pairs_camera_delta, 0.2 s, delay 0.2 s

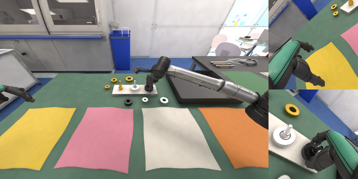R 97 -15 569, 0 75 66, 1 -66 75, 48, tips 15 15 124, 24 79 126, 6 77 126, -10 42 56, -22 42 51. L -392 72 291, 0 75 66, 0 66 -75, 96, tips 15 10 123, 24 -101 125, 6 -104 125, -10 -40 66, -22 -39 60. Base. Head 0 28. Camera 395, 0 -75 -66

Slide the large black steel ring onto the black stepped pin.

R: position x=+0 y=+0 z=+0 grip=+6 thumb thumb_x=+0 thumb_y=-4 thumb_z=+0 index index_x=+0 index_y=+3 index_z=+0 middle middle_x=+0 middle_y=+3 middle_z=+0 ring ring_x=+0 ring_y=-1 ring_z=+0 little little_x=+0 little_y=+0 little_z=+0 | L: position x=+33 y=-24 z=+24 rotation rx=-0.1 ry=+0.0 rz=+0.1 grip=-19 thumb thumb_x=+0 thumb_y=-11 thumb_z=+1 index index_x=+0 index_y=+9 index_z=+0 middle middle_x=+0 middle_y=+13 middle_z=+0 ring ring_x=+0 ring_y=+0 ring_z=+0 little little_x=+0 little_y=+0 little_z=+0 | base forward=+0 left=+0 turn_left=+0.0
